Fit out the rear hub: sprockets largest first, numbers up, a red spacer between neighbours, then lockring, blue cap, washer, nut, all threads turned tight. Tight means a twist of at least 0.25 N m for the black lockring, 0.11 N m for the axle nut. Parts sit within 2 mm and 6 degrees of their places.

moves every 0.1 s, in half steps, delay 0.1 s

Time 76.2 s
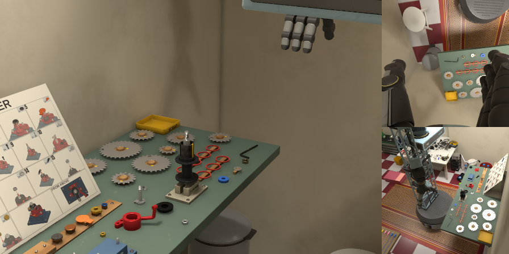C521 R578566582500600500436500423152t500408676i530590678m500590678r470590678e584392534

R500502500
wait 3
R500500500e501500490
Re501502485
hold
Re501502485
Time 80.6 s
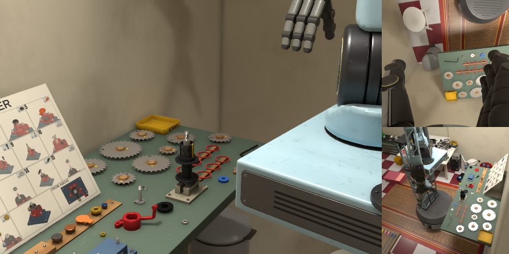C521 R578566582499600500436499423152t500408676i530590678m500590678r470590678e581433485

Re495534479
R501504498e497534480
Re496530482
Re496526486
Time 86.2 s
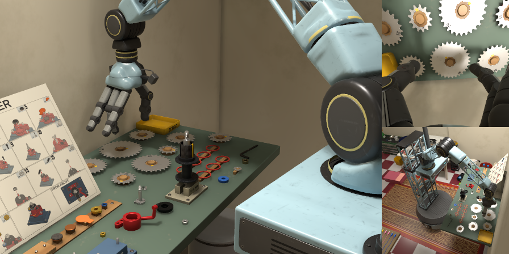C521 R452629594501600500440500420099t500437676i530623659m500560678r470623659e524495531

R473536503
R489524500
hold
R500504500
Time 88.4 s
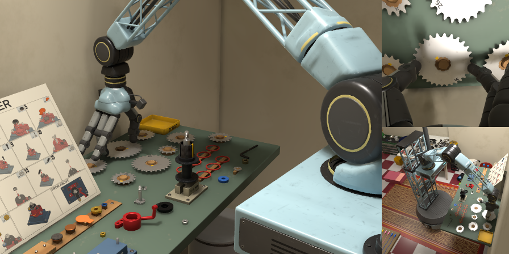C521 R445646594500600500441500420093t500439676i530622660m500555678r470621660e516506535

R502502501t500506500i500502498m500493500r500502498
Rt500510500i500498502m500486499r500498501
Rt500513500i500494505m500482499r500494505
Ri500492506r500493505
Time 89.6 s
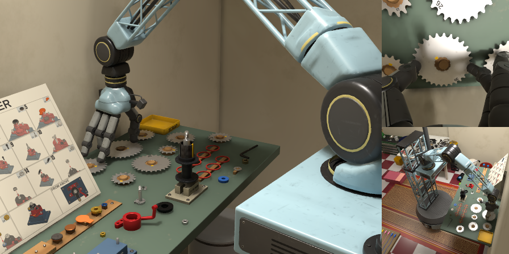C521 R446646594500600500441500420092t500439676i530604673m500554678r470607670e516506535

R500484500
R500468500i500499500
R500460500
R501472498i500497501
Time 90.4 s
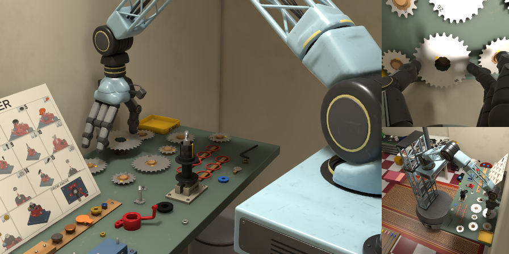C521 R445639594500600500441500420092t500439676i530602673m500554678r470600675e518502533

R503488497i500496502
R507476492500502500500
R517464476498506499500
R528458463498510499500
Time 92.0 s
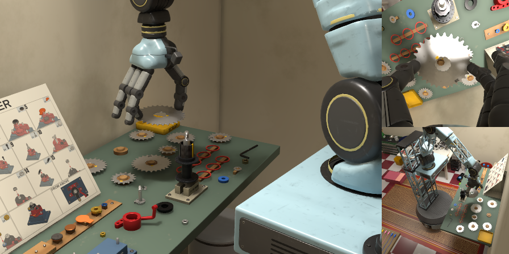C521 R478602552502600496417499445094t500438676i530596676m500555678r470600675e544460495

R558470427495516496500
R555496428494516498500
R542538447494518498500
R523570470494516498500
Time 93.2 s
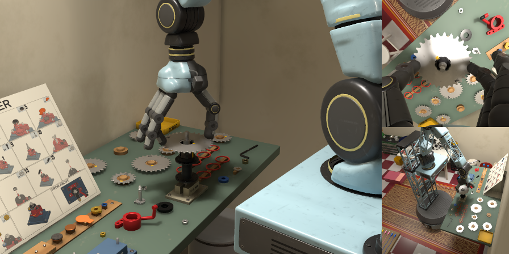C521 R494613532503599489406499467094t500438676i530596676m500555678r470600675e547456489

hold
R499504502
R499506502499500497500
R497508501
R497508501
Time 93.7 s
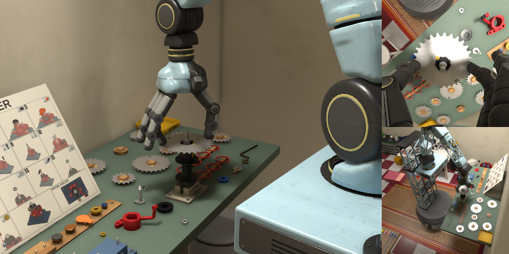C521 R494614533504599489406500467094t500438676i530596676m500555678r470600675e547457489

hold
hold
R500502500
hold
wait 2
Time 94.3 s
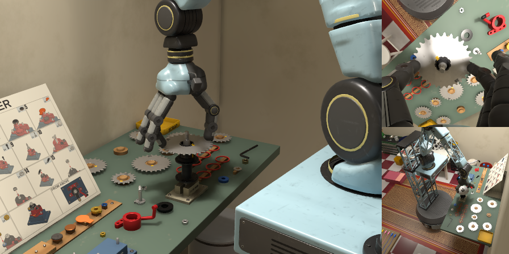C521 R494614533504599489406500467094t500438676i530596676m500555678r470600675e546457490

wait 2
R500512500
R500524500
R500532500
R500532500
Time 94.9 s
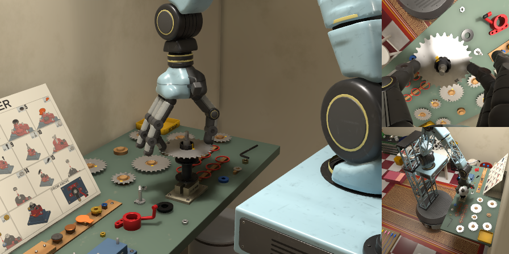C521 R494618533504599489406500467094t500438676i530596676m500555678r470600675e545458492

R500524500
R500516500t500511500i500499500m500485499
Rt500504500m500495500
Rt500499500i500501500m500501500
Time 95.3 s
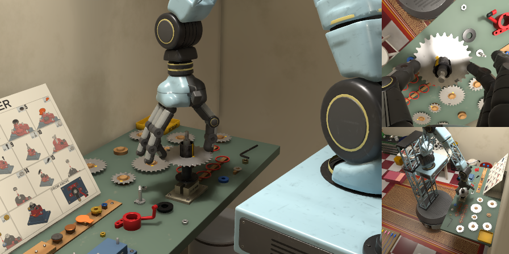C521 R494622533504599489406500467094t500438676i530595676m500555678r470600675e543460495

Ri500501500
Rt500499500m500502500
Rt500498500
Rt500499500
Rt500501500
hold
R499500502t500501500i500503498m500501500r500503498
R501490509t500497500i500515491m500505500r500513492
R504482518500504500500t500488500i500528481m500498500r500524482
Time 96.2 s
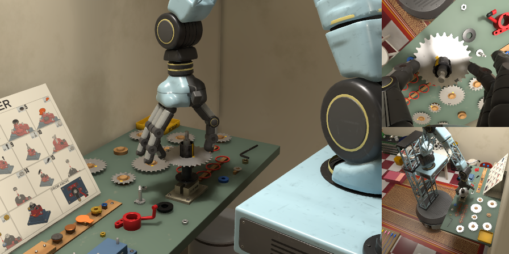C521 R494622533504599489406500467097t500437676i530597676m500557678r470600674e543460495

R508484531500526500500t500492500m500494500
R513492541501550503500t500499500m500489500
R513500547501566503500t500506500m500489497r500505496
R513504547502572501500t500510499m500488491
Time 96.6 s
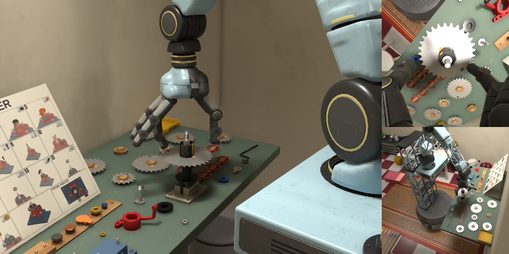C521 R495618539501599489401499485101t500429676i530623658m500552678r470623658e545459495

R511506546504574501500t500512500m500489487
R512506545504574501500t500512500m500490486
R514506545504574499500t500512500m500491490
R513508547504574499500t500511500m500496495
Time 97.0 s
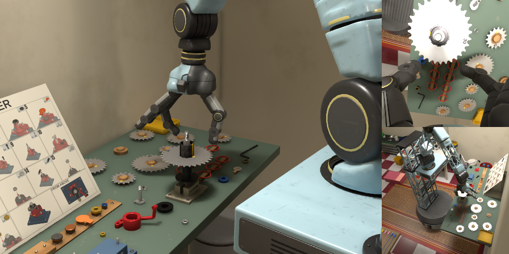C521 R498619549495599492408499540073t500440676i530624657m500537665r470625657e544460496

R512508545504574499500t500510496m500497498
R512508545503574499500t500510491
R512508545503574499500t500510487m500499500
R509510546503572499500t500510485
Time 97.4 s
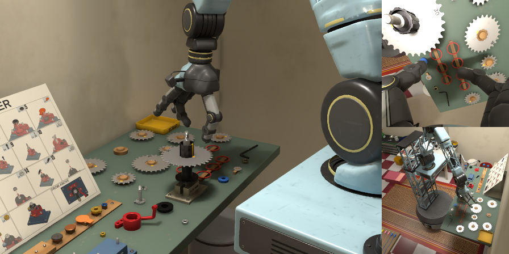C521 R500620559493600497444498583054t500454673i530624657m500532660r470624657e540462497

R512508545503572497500t500509490
R511510546503574497500t500502501i500499501m500496499r500499501
R509512546503574497500t500496504i500501500m500499500r500501500
R510516544503574497500t500499499m500501500
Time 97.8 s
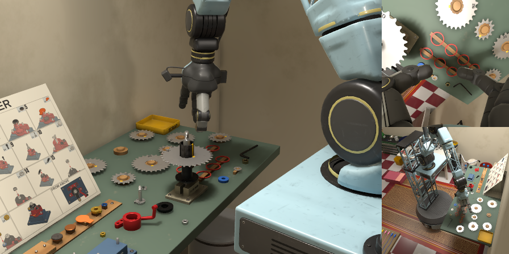C521 R503622569494600502496497600043t500465659i530624657m500531660r470624657e533465498

R509520541501574496500t500503496
R509526539501574496500t500502498i500499501m500498499r500499501
R508532537501574496500t500503499i500497503m500493498r500497503
R506538530499574496500t500501499i500501499m500501500r500501499
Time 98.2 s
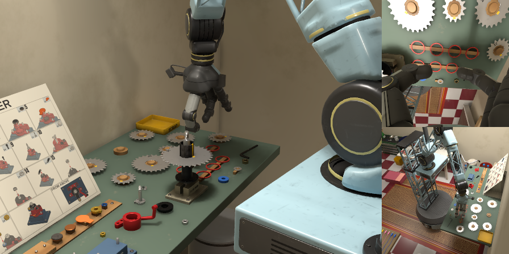C521 R505626579499600505550496586043t500465659i530624658m500531660r470624658e523470500

R505544523499574497500t500500499i500501499m500500501r500501499
R503548520501574498500t500501499m500504501
R504548512499574497500
R502548507499570497500
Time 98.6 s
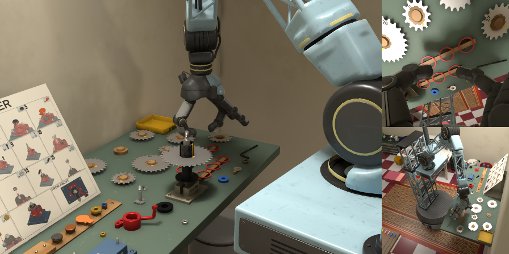C521 R506634584504600503588495546041t500465658i530624657m500529660r470624657e510480504

R501544504499548497500t500501500
R499536502501522498500
R500520500
R501508498
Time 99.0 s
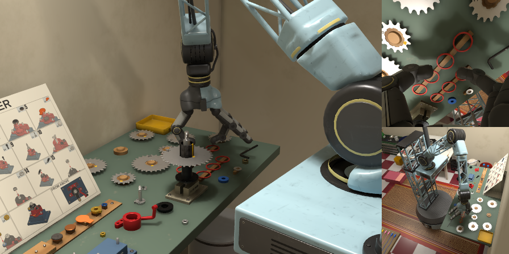C521 R506643585506600500599494511041t500466658i530624657m500531660r470625657e501489507

R501502498500500500500
hold
R500502500
hold
R502512501
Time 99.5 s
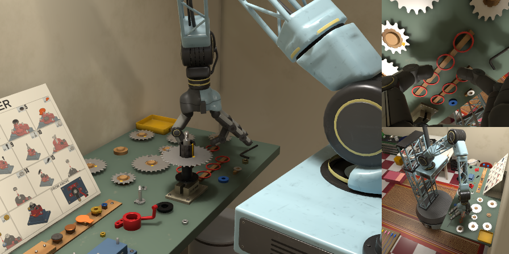C521 R506644585506600500599494511041t500467658i530624657m500531660r470625657e501490507

R502522501
R502526501
R502524501
R500520500
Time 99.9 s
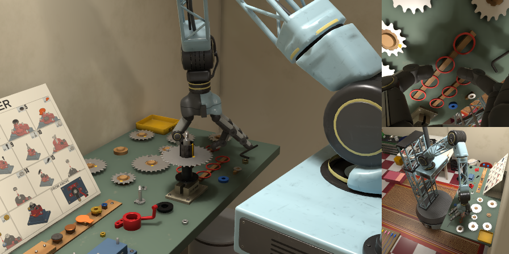C521 R507647585506600500599494511041t500467658i530624657m500531660r470625657e501492509

R500516500
R500510500
R502506501t500503500m500499500
Rt500506500m500495500
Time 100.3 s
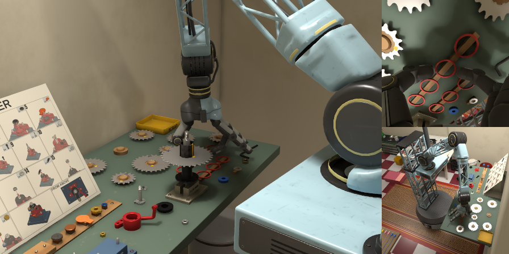C521 R507650585506600500599494511041t500467658i530624657m500531660r470625657e500493510

R500504500
Rt500504500m500495500
Rt500503500m500495500
Rt500500499i500499501m500496498r500499501
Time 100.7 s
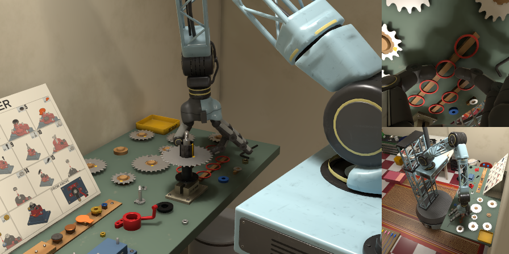C521 R507651585506600500599494511033t500471658i530624657m500527660r470625657e500494510

Ri500496504m500495498r500496504
Ri500495504r500495505
Rt500503499i500495504m500494498r500495505
R500502500t500504499i500494505m500494498r500495504
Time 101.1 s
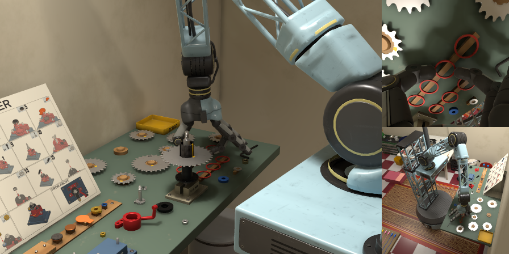C521 R507651585506600500599494511032t500470657i530621660m500526660r470622660e500494510

R500500500t500505499i500492506m500493498r500495504
Ri500492506m500492497r500494504
R500500500r500494504
R500498500t500505498i500495503r500495503
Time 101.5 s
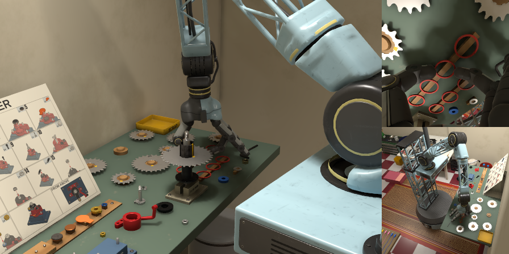C521 R507650585506600500599494511032t500471658i530613667m500526660r470615665e500493510

R500494500r500494504
R500486500i500496502r500494504
R498480499i500496502r500494503
R498468499i500496502
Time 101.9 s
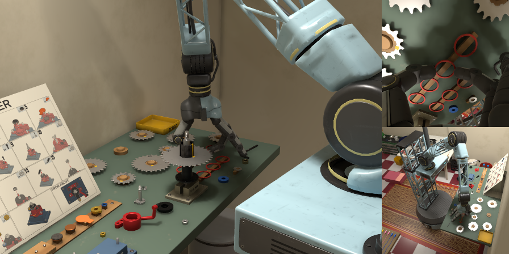C521 R507649585506600500599494511032t500471658i530607670m500526660r470607670e500492509

R498462499i500496502r500497501
R498474499
hold
hold
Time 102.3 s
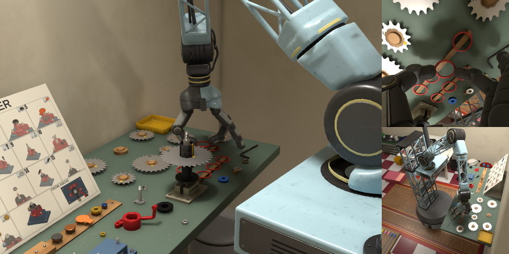C521 R506642585506600501599494511032t500471658i530603672m500526660r470603672e502488506

hold
R500492489500498500500
R495482477
R492468463500496500500
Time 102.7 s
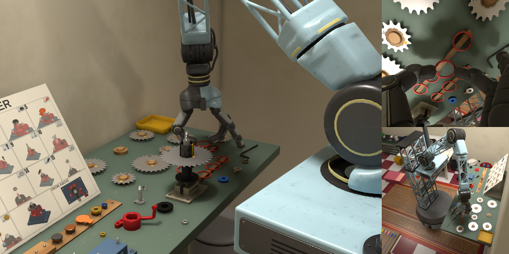C521 R506641585506600500599494512032t500471658i530602672m500526660r470603672e502488505

R490458452500496500500
R487446440500496500500
R485436429500496500500
R484432424500494500500
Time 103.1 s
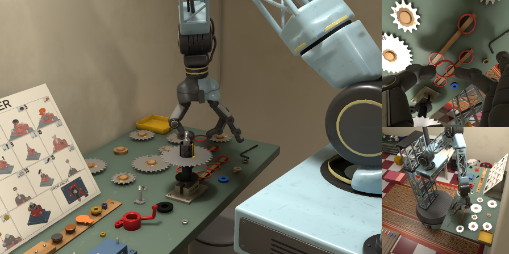C521 R504632575506600501599494514032t500471658i530602672m500526660r470603672e504479494

R484434424m500491496r500499501
R484434424498496499500t500506498i500498501m500490496r500498501
R484434424498496499500i500497502m500489495r500497502
R484432424498496499500i500496502r500496502
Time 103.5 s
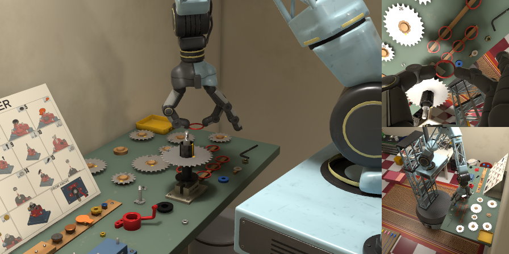C521 R500617558505600502598495518032t500471658i530602673m500526660r470602673e512466476

R484434424500496500500
R484448420498494499500i500497501r500497502
R483470417498494499500
R485520440
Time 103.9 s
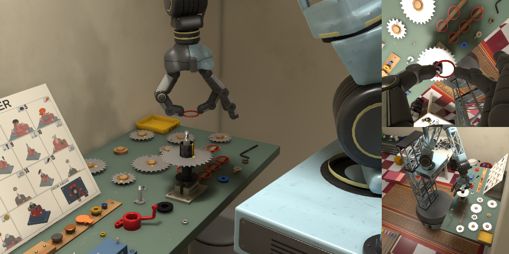C521 R497603541505600502598495521032t500471658i530598675m500526660r470598675e525456460

R491564465500496500500
R496578486498496499500
R499562496499496502500
R501540498499498502500
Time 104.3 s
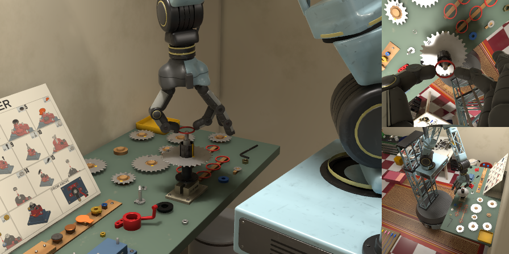C521 R495612532505600502597494524032t500471658i530597675m500526660r470597676e522457459

R500524500
R499512502
hold
hold
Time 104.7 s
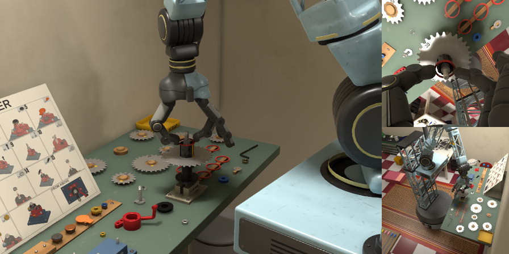C521 R495618532505600502597495525032t500471658i530597675m500526660r470597676e518460462

hold
hold
R500502500497500501500
R501504503497500503500
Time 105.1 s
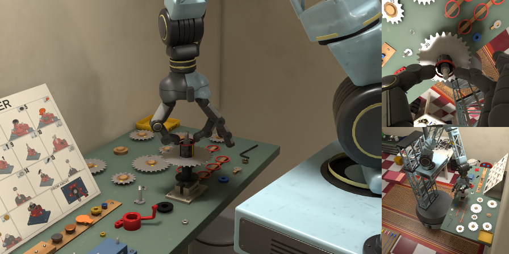C521 R495618532504600502597495525032t500471658i530597675m500526660r470597676e518460462

R501506503
R502508501
hold
R500504500
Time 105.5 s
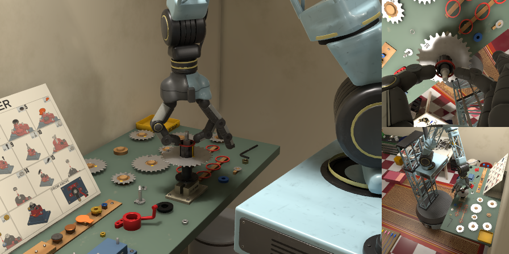C521 R495619533503600501597497525032t500471658i530597675m500526660r470597676e518460464

hold
hold
R500514500
R500524500
R500532500
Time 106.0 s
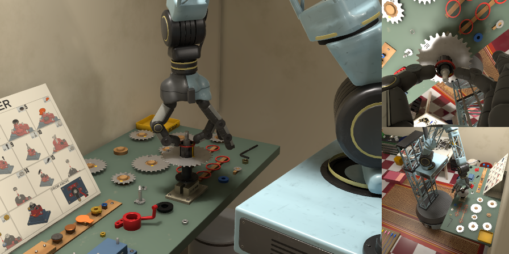C521 R495620533503600501597497525032t500471658i530597675m500526660r470597676e517460464

R500532500
R500526500t500507498i500499501m500488495r500499500
R500516500t500505498m500491496
Rt500502499i500499500m500497499r500501500
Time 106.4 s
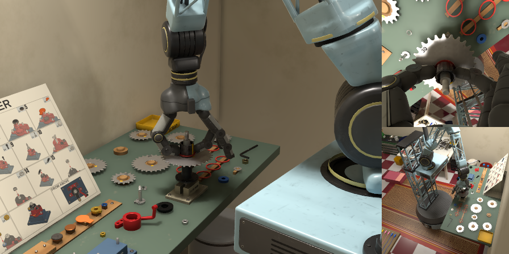C521 R495626533503600501597497525032t500471658i530597675m500526660r470597676e513463467

Rt500499500i500500499m500501500r500501500
Ri500501499
Rt500498500m500501500
R500502500t500498500m500501500
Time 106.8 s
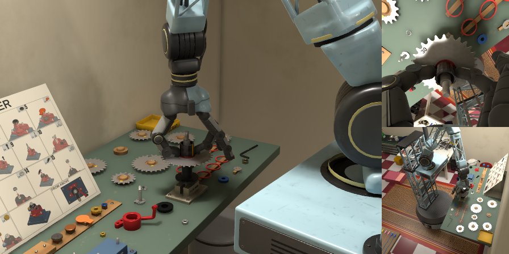C521 R495626533503600501597497525033t500471658i530596675m500527660r470597676e513463468

Rt500496500m500503500
hold
hold
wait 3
R500486500t500498500i500503499m500503500r500503498
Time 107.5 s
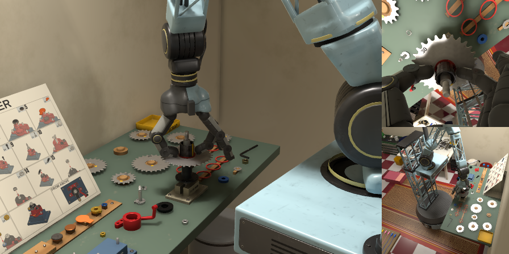C521 R495626533503600501597497525040t500467658i530597675m500530660r470597676e513463468

R499468502t500494503i500513493m500506502r500515491
R495450507500504500500t500491508i500516491m500509507r500517490
R490442517500506500500t500490512i500516490m500507509r500516489
R474458542500506500500t500489515i500513491m500509514r500513490
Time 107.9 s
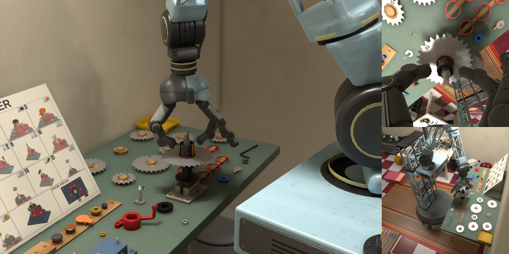C521 R494618534503600501597497523054t500460663i530610668m500537665r470612667e517460464

R463486563499508502500t500489511i500511492m500507509r500510492
R454520575497508501500t500489506i500508494m500512507r500507494
R455540573499508502500t500493502i500505496r500504497
R458550570501508503500t500497500
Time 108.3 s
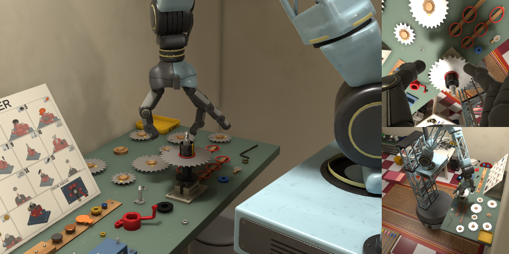C521 R486616547502600500598498518080t500446676i530624658m500549677r470623658e512464468

R458554570501508503500
R458556570501508503500
R459556568501508503500
R465554557501508503500
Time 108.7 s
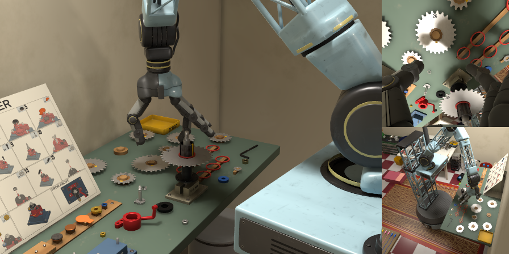C521 R477627562502600500599499512085t500445676i530625657m500553678r470625657e500476480

R471550547501508504500
R481544529501506504500
R492534516
R496520505
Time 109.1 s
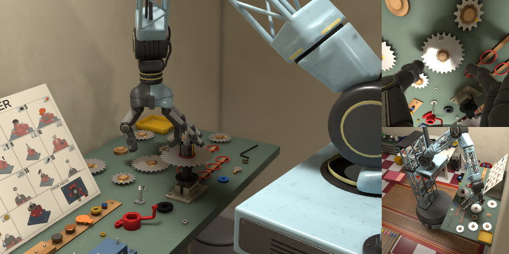C521 R472637570500600499600500507084t500445676i530625657m500553678r470625657e493487490

R498508499502500501500
hold
hold
R501512503
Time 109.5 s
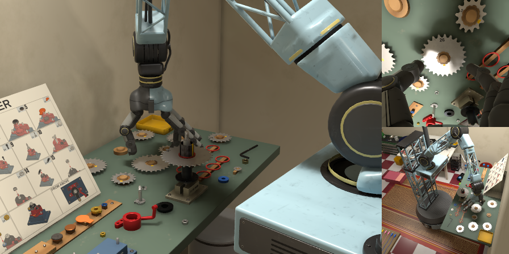C521 R471638571500600500600500507084t500445676i530625657m500553678r470625657e492488491

R499524502
R499528502
R499526502e488514504
R499520502
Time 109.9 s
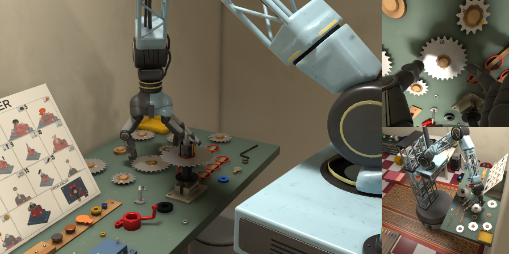C521 R471643571500600500600500507084t500445676i530625657m500553678r470625657e491490493

R498516499
R500508500
R502506501t500502500m500498500
Rt500505500m500495500
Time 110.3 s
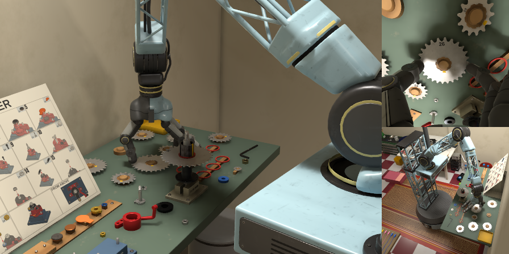C521 R471645571500600500600500507084t500445676i530625657m500553678r470625657e489492494

R500504500
Rt500505500m500495500
Rt500500499m500495499
Rm500495498
Rt500504500i500499501m500494500
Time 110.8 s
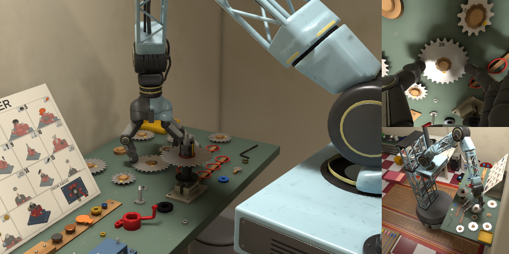C521 R471645571500600500600500507078t500448676i530625657m500549678r470625657e489492494

Rt500510500i500496504m500489500r500496504
Rt500514499i500492507m500484499r500492507
Ri500491507m500483498r500491508
Ri500492507m500482498r500490508
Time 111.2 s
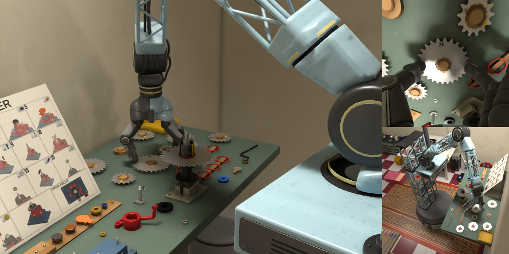C521 R471645571500600500600500507077t500448676i530620662m500549678r470619662e489492494

Ri500492506r500492506
R500502500i500492505r500494504
R500498500i500492505r500496503
R500492500
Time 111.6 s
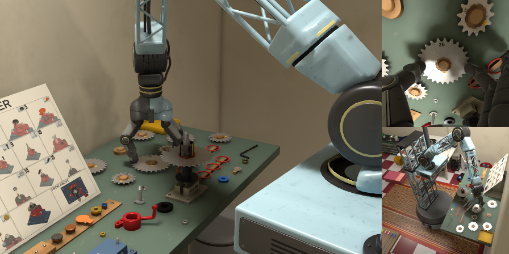C521 R471645571500600500600500507077t500448676i530609669m500549678r470609669e489492494

R500484500i500493504r500497502
R500470500r500499501
R502460501
R502472501i500496502
